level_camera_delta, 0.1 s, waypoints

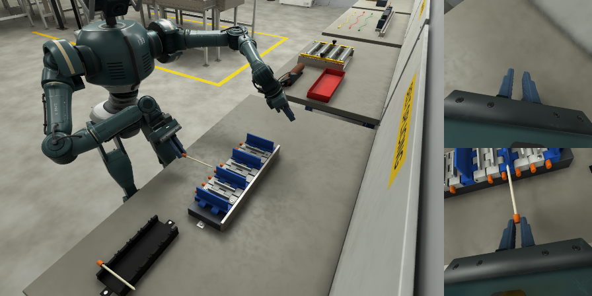R -142 636 762, 56 75 -34, -52 0 -85, 11. L 278 559 904, 61 79 -3, -4 -1 -100, 18. Base. Camera 707, 1 62 78, 100 -1 0

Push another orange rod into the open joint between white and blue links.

R537500561501499500489 L500500500500501500500 B500500500
